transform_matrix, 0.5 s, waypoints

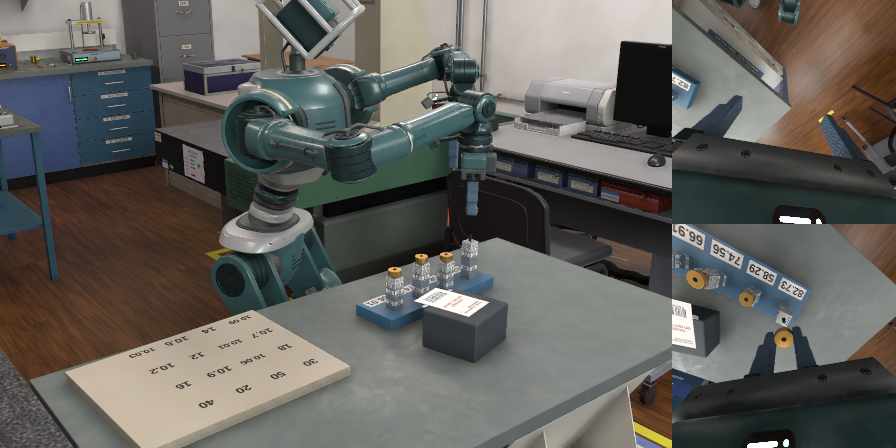R 490 -130 184, -1 0 -100, -25 97 0, 24. L 381 169 210, 0 0 -100, 0 100 0, 110. Base. Camera 879 -1665 678, -39 86 -32, 91 41 -1
right matrix: -0.968 -0.252 -0.005 0.490 -0.252 0.968 0.003 -0.130 0.005 0.004 -1.000 0.184; gripper: 0.024
left matrix: -1.000 -0.002 0.000 0.381 -0.002 1.000 0.000 0.169 0.000 0.000 -1.000 0.210; gripper: 0.110
base: 0.000 0.000 0.000

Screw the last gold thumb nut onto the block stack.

right matrix: -0.968 -0.252 -0.006 0.490 -0.252 0.968 0.002 -0.129 0.005 0.004 -1.000 0.146; gripper: 0.020
